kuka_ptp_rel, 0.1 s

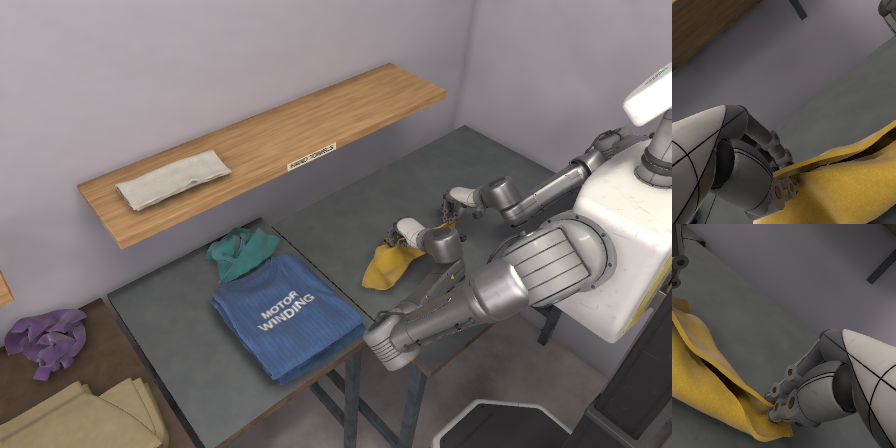R joints 36 52 -81 112 -6 -62 95, 573 -187 51, 17 1 -98, 98 5 17, 0, tips 17 44 136, 29 53 135, 6 56 137, -11 51 132. L joints 29 24 -73 98 -26 -70 86, 587 7 57, 39 -4 -92, -92 9 -39, 2, tips 18 -46 132, 25 -64 135, 6 -63 135, -11 -59 131. Torso joints 813. Base. Camera -147 858 1139, 57 -47 -67, -63 -77 0

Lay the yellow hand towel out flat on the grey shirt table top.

L: PTP_REL {A1 -0.18, A2 -0.10, A3 -0.16, A4 -0.94, A5 -1.45, A6 0.62, A7 0.75}
L: GRIP(0.0)
